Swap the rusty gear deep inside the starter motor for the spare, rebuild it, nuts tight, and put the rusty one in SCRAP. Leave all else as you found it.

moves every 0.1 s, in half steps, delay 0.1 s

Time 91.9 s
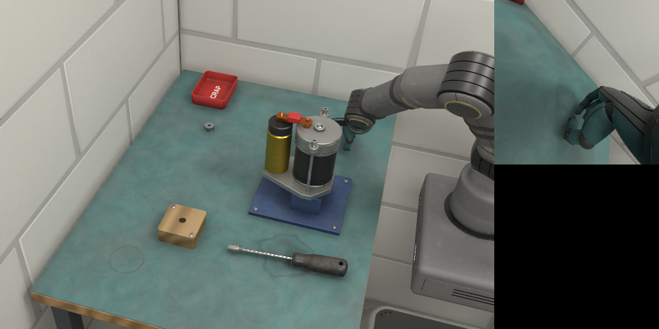C541 R572722528499600503523497597004t515527589i515551589m505537558e595626447

Rt500496502m500500502
R500482500m500500503
hold
hold
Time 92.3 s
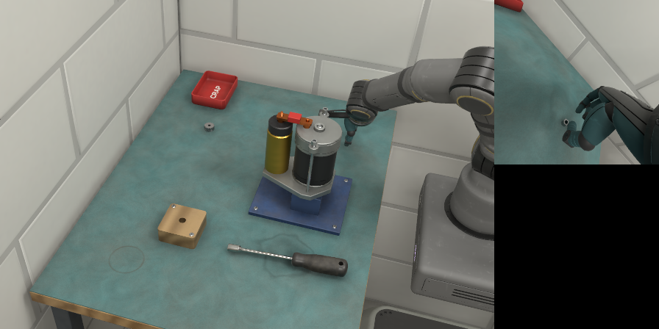C541 R572717528499600503523497597010t514523590i514556591m505536561e599624446

hold
R499500502
Rt500499501i500501502m500500501
Rt500493507i499509509m499501511
Rt500483513i500521513m498510528
Rt501475512i501529510m498535539
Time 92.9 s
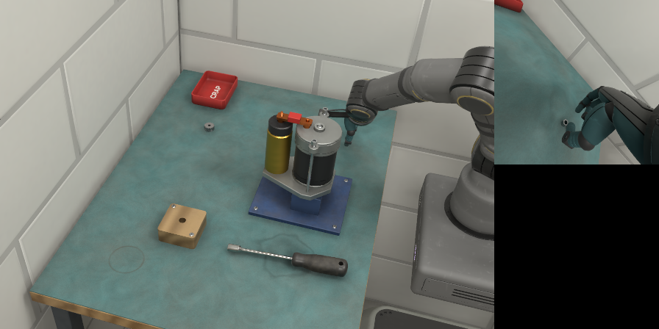C541 R572717528499600503523497597016t515520594i514561597m505536568e599624446

Rt499475507i503524504m499547531
Rt499482501i504513500m500540516
Rt498490499m501522503
Rm500511500
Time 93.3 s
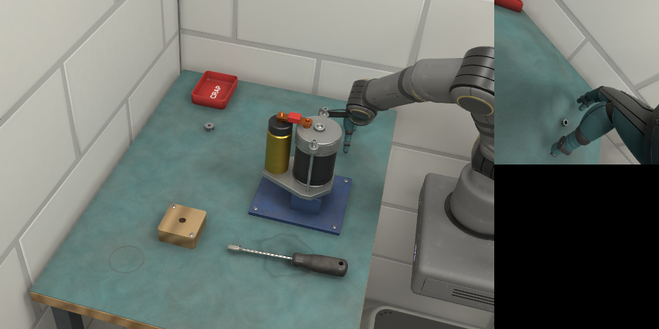C541 R572717528499600503523497597079t514493604i517589604m503581605e599624446

Rm500507500
hold
Rm500499500
R498482499t500505501i500494501m500492500
